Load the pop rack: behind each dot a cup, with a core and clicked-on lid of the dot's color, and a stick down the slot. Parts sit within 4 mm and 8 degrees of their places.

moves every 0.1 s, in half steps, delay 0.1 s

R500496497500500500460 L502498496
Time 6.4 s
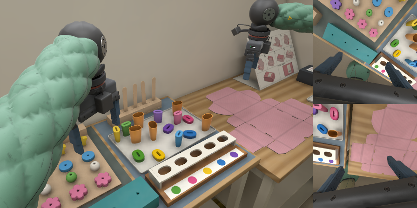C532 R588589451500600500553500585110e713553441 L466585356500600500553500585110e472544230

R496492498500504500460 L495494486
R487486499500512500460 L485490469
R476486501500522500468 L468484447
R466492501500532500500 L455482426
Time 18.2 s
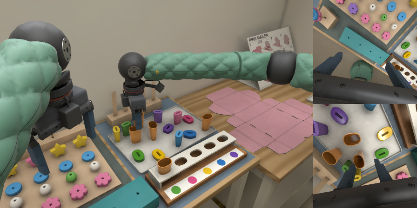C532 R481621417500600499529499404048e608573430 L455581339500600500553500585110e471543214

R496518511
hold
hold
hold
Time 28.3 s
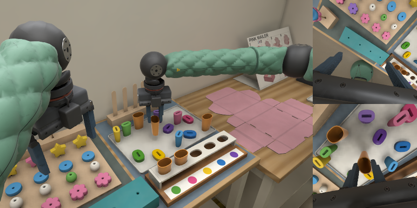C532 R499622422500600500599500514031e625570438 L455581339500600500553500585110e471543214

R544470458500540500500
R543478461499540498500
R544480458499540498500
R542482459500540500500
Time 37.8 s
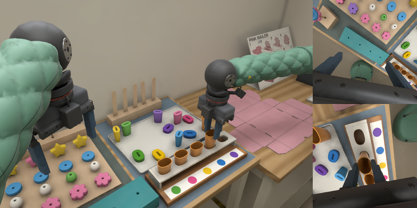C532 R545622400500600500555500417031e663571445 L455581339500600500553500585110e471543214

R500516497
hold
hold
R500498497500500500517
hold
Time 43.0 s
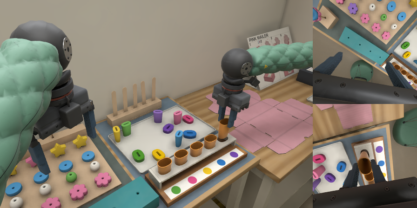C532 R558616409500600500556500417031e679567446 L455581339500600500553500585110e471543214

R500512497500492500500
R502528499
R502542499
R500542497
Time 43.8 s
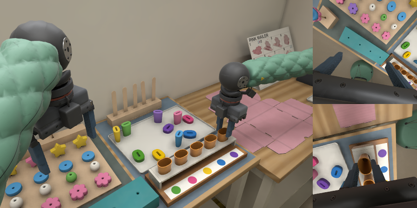C532 R558627409500600500559500420031e680570445 L455581339500600500553500585110e471543214

hold
R500498497500500500517
hold
hold
hold
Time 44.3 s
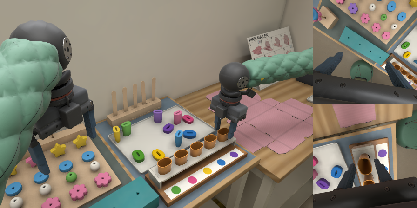C532 R558627409500600500559500420048e680570445 L455581339500600500553500585110e471543214

R500484497
R500464497
R486452501
R458450506
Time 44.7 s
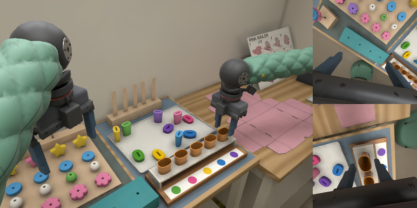C532 R558623409500600500559500420048e680570446 L455581339500600500553500585110e471543214

R425458513e417496502
R403468520
R395480523500500500492
R392488522
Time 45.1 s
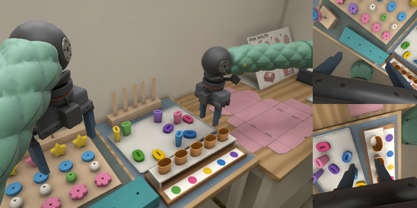C532 R541615413500600499559499420048e666568446 L455581339500600500553500585110e471543214

R394492521
R394496521
R391498521
R389502522
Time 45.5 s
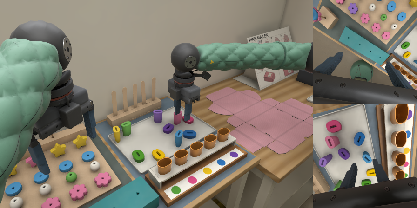C532 R519615419500600499559499420040e646569444 L455581339500600500553500585110e471543214

R394506521
R394510521
R392514522
R392518522
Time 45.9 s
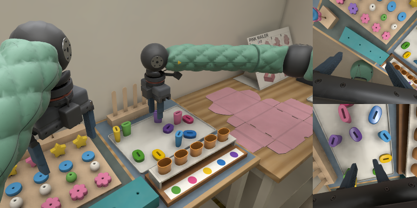C532 R496617424501600499559499420040e625570438 L455581339500600500553500585110e471543214

R398524520
R403532520
R420536517
R450536510
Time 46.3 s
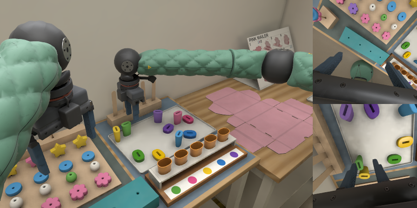C532 R474623428501600499559499420040e604571428 L455581339500600500553500585110e471543214

R480526507
R497512502
hold
hold
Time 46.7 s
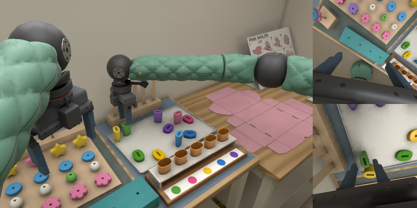C532 R469628430500600499559499420040e597572424 L455581339500600500553500585110e471543214

hold
R502506499502498499500
R502514499502494499500
R502518499
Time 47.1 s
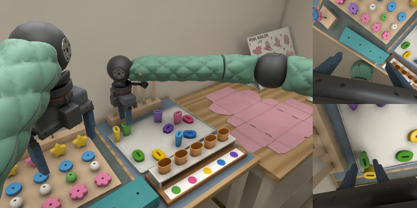C532 R469629430501600500560500420040e597572423 L455581339500600500553500585110e471543214

R502516499
R503508498
R503502498
hold
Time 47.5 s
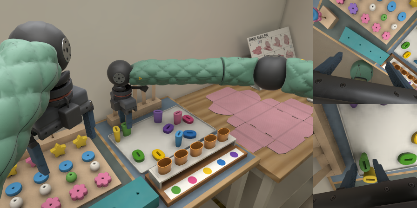C532 R469632430501600500562500421040e597574423 L455581339500600500553500585110e471543214

R502498499500500503481
hold
R502496499500500500500
hold
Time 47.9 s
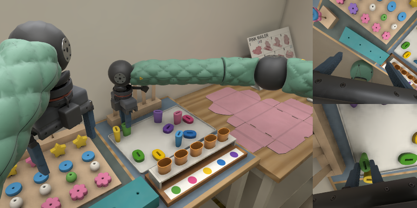C532 R469632430499600500562500421025e598574423 L455581339500600500553500585110e471543214

R502494499
R503476498500500500495
R505456494
R518442474
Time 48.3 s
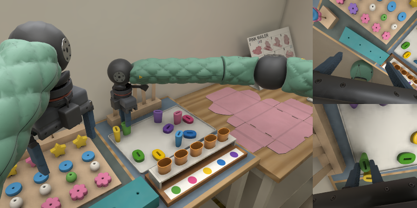C532 R469630430500600500562500421024e597574423 L455581339500600500553500585110e471543214

R534436452500502500500
R545442432
R552446419500502500500
R556456411499504498500
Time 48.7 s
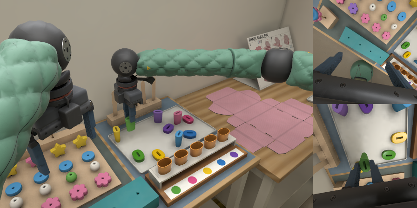C532 R476618419500600501561501421024e603570428 L455581339500600500553500585110e471543214

R560460409
R558466407499504498500
R558470407
R560474406499502498500e508500504
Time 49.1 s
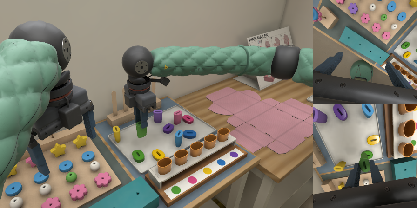C532 R488611400500600501559501419024e610569432 L455581339500600500553500585110e471543214

R562478405499504498500
R560484406
R556492411500502500500
R543506431
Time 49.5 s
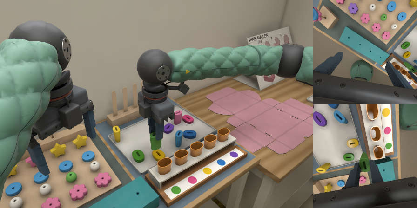C532 R500607381500600501557501418024e614568434 L455581339500600500553500585110e471543214

R530514456499502498500
R515512479
hold
hold
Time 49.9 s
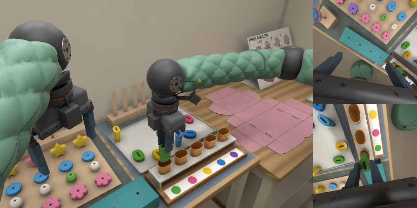C532 R505610373500600500556500417024e615570434 L455581339500600500553500585110e471543214

R503496498
R503498498
R502504499
R502512499500502500500
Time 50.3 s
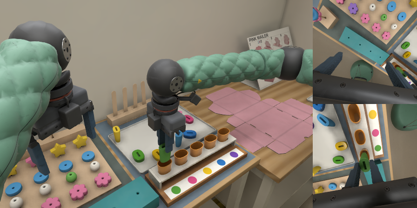C532 R505610373500600500556500417024e615571434 L455581339500600500553500585110e471543214

R502524499
R502536499
R502546499
R502550499
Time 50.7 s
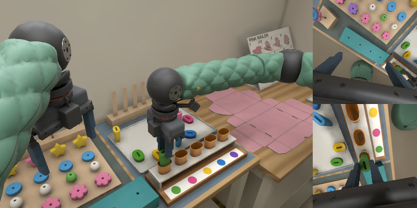C532 R505616373501600500556500417024e615573433 L455581339500600500553500585110e471543214

R502540499
R502524499
R503510498
hold
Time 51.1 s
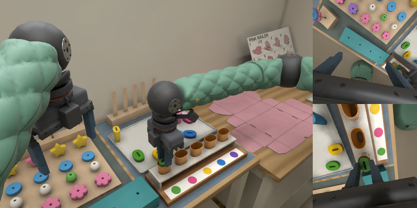C532 R505624373501600500556500417024e616577433 L455581339500600500553500585110e471543214

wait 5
R502496499
hold
hold
R502496499500500500516
hold
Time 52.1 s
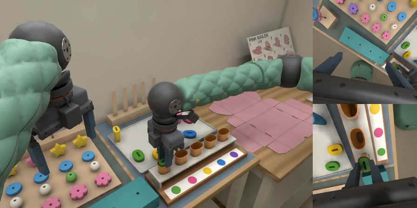C532 R505624373500600500556500417024e616577433 L455581339500600500553500585110e471543214

hold
hold
R501488502
R504472505
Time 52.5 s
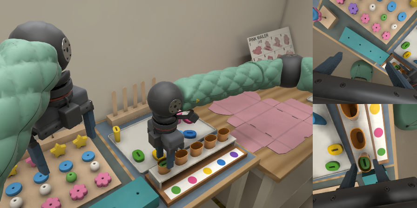C532 R505624373501600500556500417040e616577433 L455581339500600500553500585110e471543214

R508460524
R514462557
R519468583
R522478598498498501500
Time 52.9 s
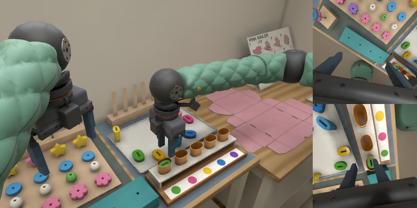C532 R507617381501600500556500417040e620574435 L455581339500600500553500585110e471543214

R523486602
R524494604
R521498599
R521502599
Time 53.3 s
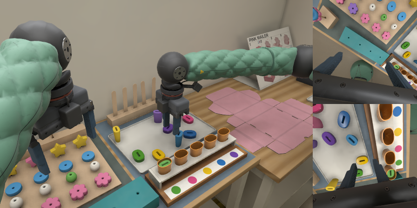C532 R512615403500600499556499417040e631572440 L455581339500600500553500585110e471543214

R522504601
R524508599
R522512598501498502500e522496506
R522516601
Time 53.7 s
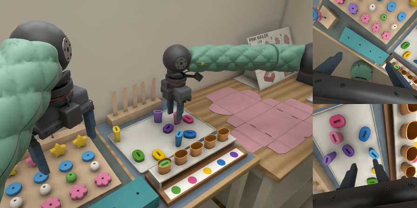C532 R516617424500600499557499418040e641571442 L455581339500600500553500585110e471543214

R519520593
R518530586
R515534568
R512534543
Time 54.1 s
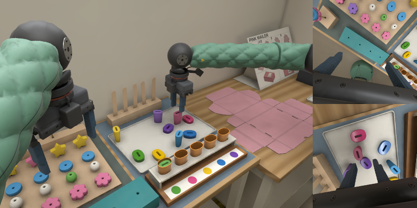C532 R520623444500600499557500418040e648570444 L455581339500600500553500585110e471543214

R506522518
R502508503
hold
hold
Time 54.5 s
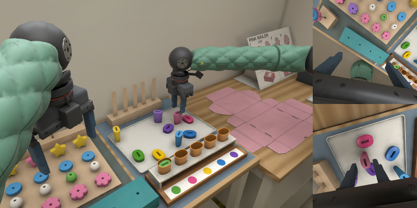C532 R521628448500600500557500418040e649572444 L455581339500600500553500585110e471543214

hold
hold
R499496496
hold
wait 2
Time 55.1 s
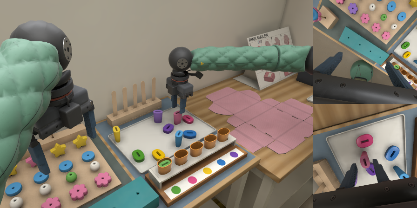C532 R521628448500600500557500418040e649572444 L455581339500600500553500585110e471543214

R500502497
R500512497502502499500
R501518494
R500516497
R500508497
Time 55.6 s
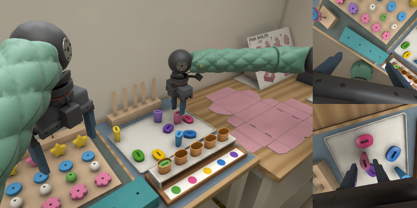C532 R521630448500600500556500417040e649573443 L455581339500600500553500585110e471543214

R500502497
R502498496
R503496498500500500481
hold
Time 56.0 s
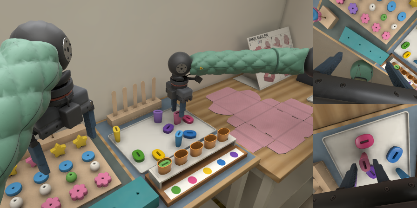C532 R521632448500600500556500417040e649574443 L455581339500600500553500585110e471543214

R500496497
hold
R500496497500500500494
hold
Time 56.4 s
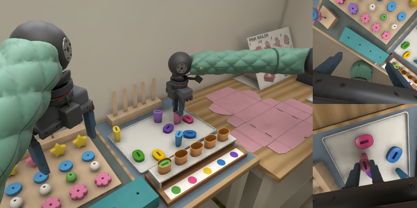C532 R521632448500600500556500417024e649574443 L455581339500600500553500585110e471543214

R500494497
R500478497
R501458492
R500440470
R498436444
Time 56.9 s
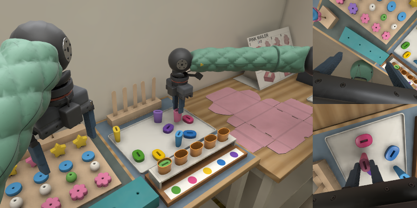C532 R521627447500600500556500417024e649572444 L455581339500600500553500585110e471543214

R497440418
R498448402
R498456397
R497460395
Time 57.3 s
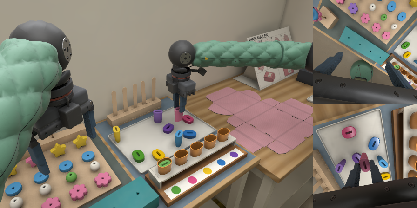C532 R520616430500600500556500417024e647569444 L455581339500600500553500585110e471543214

R496464394e458498491
R496468394e456496490
R498474390
R497478388
